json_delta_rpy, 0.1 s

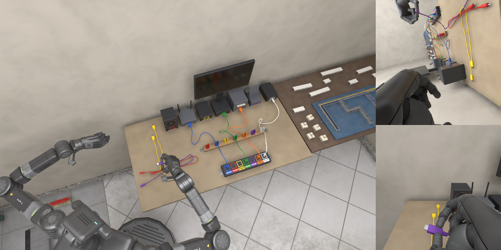R 473 -81 193, -1 66 -75, 92 29 25, 2, tips 17 35 106, 20 59 108, 6 45 63, -10 43 56, -22 42 51. L 515 284 228, 84 7 -53, -9 100 0, 29, tips 15 -16 124, 15 -77 126, 6 -44 74, -10 -40 66, -22 -39 60. Base. Camera 98 -405 1461, 45 18 -88, 32 -95 -4

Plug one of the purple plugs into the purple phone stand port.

{"right": {"position": {"x": 8.2, "y": -4.7, "z": 18.7}, "rotation": {"roll": 3.6, "pitch": 0.1, "yaw": -4.7}, "grip": 0.00}, "left": {"position": {"x": 0.0, "y": -0.6, "z": 0.0}}}
